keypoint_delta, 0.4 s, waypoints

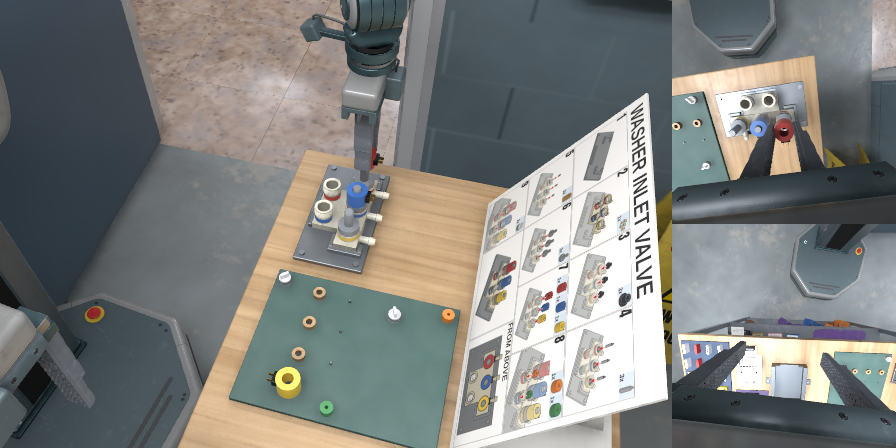R -256 538 173, 0 100 0, 36 0 93, 128. L 47 673 684, 0 100 0, 27 0 96, 31. Camera 776, 0 78 63, 100 0 0

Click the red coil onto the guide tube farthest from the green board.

R500500500500500500500500500 L500511500491501470507501529
